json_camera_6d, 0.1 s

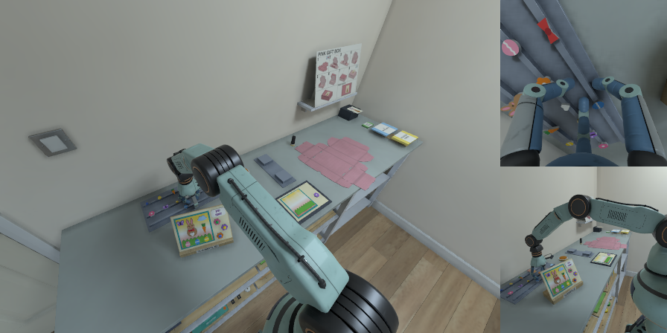R -276 169 907, 1 73 68, -43 62 -65, 31, tips 0 -24 146, 20 12 146, -20 12 146. Base. Camera 769, 0 -73 -68
{"arm": {"position": [-0.276, 0.169, 0.907], "rotation": [0.901, 0.291, -0.323, -0.435, 0.619, -0.654], "gripper": 0.031, "thumb": [0.000, -0.024, 0.146], "index": [0.020, 0.012, 0.146], "middle": [-0.020, 0.012, 0.146]}, "base": [0.000, 0.000, 0.000]}

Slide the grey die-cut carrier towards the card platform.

{"arm": {"position": [-0.276, 0.171, 0.909], "rotation": [0.900, 0.293, -0.322, -0.435, 0.619, -0.654], "gripper": 0.031, "thumb": [0.000, -0.024, 0.146], "index": [0.020, 0.012, 0.146], "middle": [-0.021, 0.012, 0.146]}, "base": [0.000, 0.000, 0.000]}
